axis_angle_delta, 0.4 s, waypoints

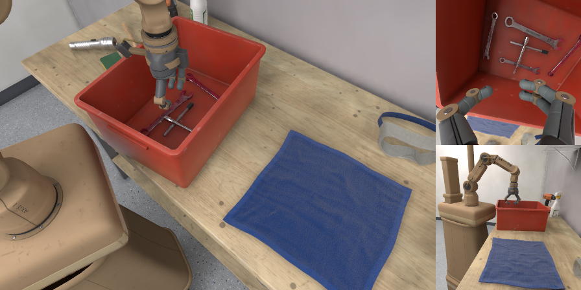R 383 81 1033, -1 -1 -100, 67 75 -1, 37, tips 0 -29 109, 10 22 109, -10 22 109. Camera 278 -329 1448, 25 50 -83, 88 -48 -2

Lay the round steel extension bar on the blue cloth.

position: 1.6 4.0 -11.0; rotation: 0.02 -0.03 -1.00 17.8; gripper: 2.1; thumb: 0.0 0.9 0.0; index: 0.0 -0.6 0.0; middle: 0.0 -0.6 0.0
